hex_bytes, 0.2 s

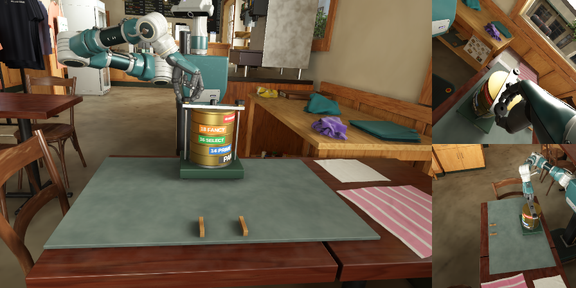R -86 148 874, -2 100 0, 98 2 19, 25, tips 16 27 124, 25 67 126, 7 66 125, -10 40 59, -21 39 53. Base. Camera 412, 2 33 95, 100 -6 0

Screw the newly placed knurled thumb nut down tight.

8077F580C80B7FECF7E717FE8037FD80080080080080080080280B7EC7FE8057F4800800800
